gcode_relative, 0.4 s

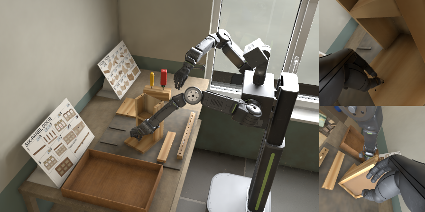R 479 53 1141, 18 7 -98, 35 93 13, 22, tips 12 22 105, 20 57 105, 5 56 105, -9 33 55, -18 32 50. L 664 274 880, 5 -4 -100, -82 57 -6, 0, tips 14 -32 105, 14 -48 106, 5 -38 54, -8 -36 48, -18 -34 44. Base. Camera 176 1598 2134, 21 -78 -58, -96 -27 2

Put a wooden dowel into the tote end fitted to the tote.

T1 G91 G1 X0.0 Y0.0 Z0.0 A0.0 B0.0 C0.0 S21.8
T2 G91 G1 X0.7 Y0.3 Z-4.1 A0.9 B0.3 C0.0 S0.0
